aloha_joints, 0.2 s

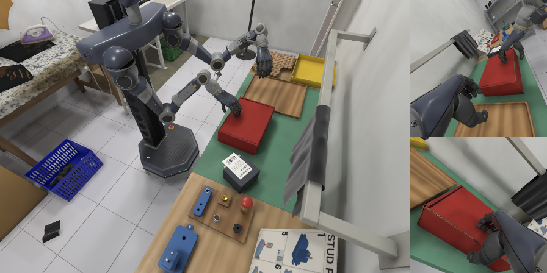R joints -35 31 0 98 -28 -87 28, 531 2 89, 21 -1 -98, 98 -4 21, 61, tips 15 9 125, 21 85 125, 4 85 125, -13 81 122, -27 83 110. L joints 25 61 0 61 58 -106 -61, 598 262 179, 14 -27 -95, -44 84 -31, 41, tips 15 -19 124, 21 -75 125, 3 -75 125, -13 -75 122, -28 -78 109. Torso joints 466. Base. Camera 740 -731 817, -28 56 -78, 90 43 -2
[0.434, 1.067, 0.004, 1.073, 1.012, -1.851, -1.069, 0.43, 0.015, -0.019, 0.124, 0.021, -0.075, 0.125, 0.003, -0.075, 0.125, -0.013, -0.075, 0.122, -0.028, -0.078, 0.109, -0.606, 0.549, -0.001, 1.719, -0.480, -1.526, 0.485, 0.63, 0.015, 0.009, 0.125, 0.021, 0.085, 0.125, 0.004, 0.085, 0.125, -0.013, 0.081, 0.122, -0.027, 0.083, 0.110, 0.466, 0.000, 0.000, 0.000]

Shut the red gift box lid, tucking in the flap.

[0.434, 1.072, 0.004, 1.063, 1.015, -1.855, -1.076, 0.43, 0.015, -0.019, 0.124, 0.021, -0.074, 0.125, 0.004, -0.075, 0.125, -0.013, -0.075, 0.122, -0.028, -0.077, 0.109, -0.605, 0.553, -0.001, 1.720, -0.479, -1.532, 0.482, 0.64, 0.015, 0.009, 0.125, 0.021, 0.085, 0.125, 0.003, 0.086, 0.125, -0.013, 0.081, 0.121, -0.027, 0.083, 0.110, 0.466, 0.000, 0.000, 0.000]
